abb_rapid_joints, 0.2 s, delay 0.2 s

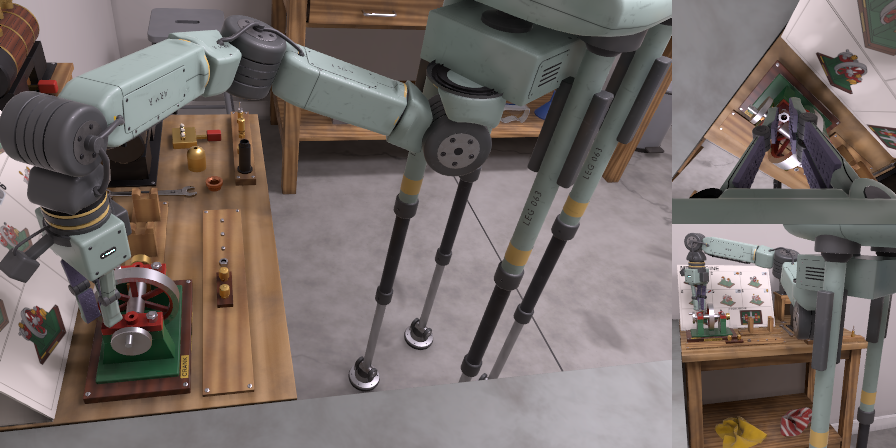R joints 43 109 -88 71 -72 98 21, 822 -57 124, 0 0 -100, 16 -99 0, 13. Torso joints 590. Base. Camera 955 425 666, -56 -51 -65, -73 68 9
MoveAbsJ [43.0,109.1,-87.6,71.3,-72.3,98.3,20.7], vmax, fine, tool0;
g_MoveTo 12.6;
Set_torso [590.3];
Set_base [0.0,0.0,0.0];

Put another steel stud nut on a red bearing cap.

MoveAbsJ [43.2,108.6,-87.9,71.8,-72.6,97.7,21.0], vmax, fine, tool0;
g_MoveTo 10.2;
Set_base [0.0,-0.1,0.0];
